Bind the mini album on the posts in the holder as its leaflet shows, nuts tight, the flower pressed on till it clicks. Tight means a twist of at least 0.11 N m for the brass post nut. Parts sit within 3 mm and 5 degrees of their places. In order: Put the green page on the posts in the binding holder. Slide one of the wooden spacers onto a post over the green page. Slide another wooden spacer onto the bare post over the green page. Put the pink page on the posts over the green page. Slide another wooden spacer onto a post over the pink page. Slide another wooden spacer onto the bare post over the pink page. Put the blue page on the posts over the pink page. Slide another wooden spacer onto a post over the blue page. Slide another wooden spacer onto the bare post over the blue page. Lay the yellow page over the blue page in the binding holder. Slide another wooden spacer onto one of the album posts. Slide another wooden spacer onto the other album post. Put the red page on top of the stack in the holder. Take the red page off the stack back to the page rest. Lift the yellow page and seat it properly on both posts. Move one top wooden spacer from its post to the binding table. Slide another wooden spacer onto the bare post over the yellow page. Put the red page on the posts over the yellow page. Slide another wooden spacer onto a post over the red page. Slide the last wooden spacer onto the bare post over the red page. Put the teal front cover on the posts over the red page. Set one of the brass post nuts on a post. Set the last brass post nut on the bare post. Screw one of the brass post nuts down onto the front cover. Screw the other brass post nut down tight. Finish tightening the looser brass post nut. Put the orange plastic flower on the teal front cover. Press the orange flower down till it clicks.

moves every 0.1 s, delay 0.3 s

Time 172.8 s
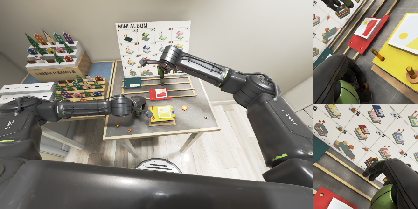C557 R504615368500600500490500599075t515502624i524591626m506592625r490541566l479539559e574572306 L478640327500600500469500405005t517468606i518439608m506456574r490460566l479461559e394584290 E505557

Lt501496497i501504497m500500497r500500497l500499498
Lt501494497i501505497l501500497
Lt501496498m500500497r500500497l501500497
L500495499t500495498i501506498m500500497r500500497l501499498
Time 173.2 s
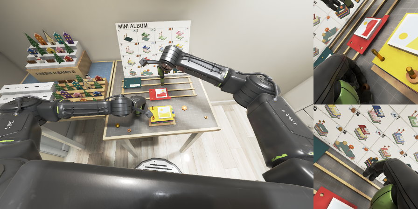C557 R504615368500600500490500599075t515502624i524591626m506592625r490541566l479539559e574572306 L478640327500600500469500405004t517468606i518441608m506456574r490460566l479461559e394584290 E505557

L501491499m500500497r500500497l500500498
L502485499m500500497r500500497l500500498e502491506
L505480499
L514474498500503500500i501506497m500500497r500499497l500499498
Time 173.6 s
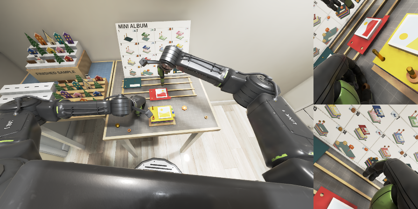C557 R504615368500600500490500599075t515502624i524591626m506592625r490541566l479539559e574572306 L478639327500600500469500405003t518466606i518442608m506456569r490460562l479460555e394584290 E505557

L523469496500507500500
L527468495500509500500m500500497l500499498
L526471495500509500500r499499498
L519480496
